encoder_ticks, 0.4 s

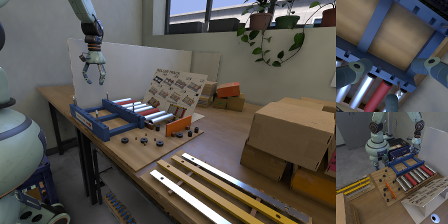R joints -32 24 110 -6 41 -54, 380 242 956, 0 -1 -100, 0 100 -1, 56, tips 0 -36 146, 31 18 146, -31 18 146. Torso joints 292. Base. Camera 15 -581 1108, 71 62 -34, 67 -74 6
1683,2318,3301,1979,2516,1438,56,0,-36,146,31,18,146,-31,18,146,292,0,0,2048

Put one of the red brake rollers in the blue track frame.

1705,2422,3145,1988,2567,1408,56,0,-36,146,31,18,146,-31,18,146,292,0,0,2048
